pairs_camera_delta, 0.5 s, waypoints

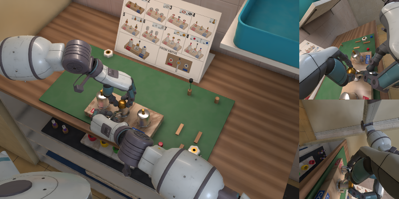R -136 68 1115, 9 -23 97, -94 -33 1, 6, tips 23 44 153, 31 74 155, 6 68 151. L -104 5 1160, 2 59 81, -100 9 -4, 14, tips 27 -40 153, 35 -82 155, 6 -67 151. Base. Camera 1043, -1 -60 -80

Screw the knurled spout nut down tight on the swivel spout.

R: position x=+1 y=+1 z=-1 rotation rx=+0.0 ry=-0.2 rz=-0.2 grip=-6 thumb thumb_x=+2 thumb_y=+18 thumb_z=-6 index index_x=-1 index_y=-18 index_z=-6 middle middle_x=+0 middle_y=-1 middle_z=+0 | L: position x=+5 y=+4 z=-6 rotation rx=+0.2 ry=+28.8 rz=+38.8 grip=-14 thumb thumb_x=-6 thumb_y=-29 thumb_z=-11 index index_x=-4 index_y=+24 index_z=-7 middle middle_x=+2 middle_y=+2 middle_z=-2 | base forward=+0 left=+0 turn_left=-0.1
